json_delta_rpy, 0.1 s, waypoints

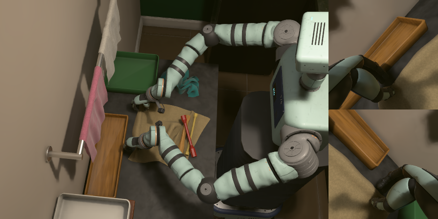R 589 -73 33, 0 0 -100, 100 -3 0, 22, tips 13 22 104, 18 57 105, 3 57 105. L 594 115 33, 0 0 -100, -100 0 0, 20, tips 13 -23 104, 18 -56 105, 3 -56 105. Base. Camera 439 671 1471, 3 -46 -89, -100 -9 2

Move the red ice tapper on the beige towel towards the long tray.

{"right": {"position": {"x": -20.8, "y": 8.2, "z": 41.5}, "rotation": {"roll": 0.1, "pitch": 0.1, "yaw": -0.1}, "grip": 0.28, "thumb": {"thumb_x": -0.3, "thumb_y": -0.7, "thumb_z": 0.7}, "index": {"index_x": 0.1, "index_y": 0.2, "index_z": 0.0}, "middle": {"middle_x": 0.0, "middle_y": 0.1, "middle_z": 0.0}}, "left": {"position": {"x": -19.9, "y": 8.4, "z": 41.1}, "rotation": {"roll": -0.4, "pitch": -0.3, "yaw": 0.0}, "grip": 0.12, "thumb": {"thumb_x": 0.0, "thumb_y": -5.7, "thumb_z": 0.0}, "index": {"index_x": 0.0, "index_y": 5.2, "index_z": 0.0}, "middle": {"middle_x": 0.0, "middle_y": 5.4, "middle_z": 0.0}}, "base": {"forward": -0.3, "left": 0.0, "turn_left": 0.0}}
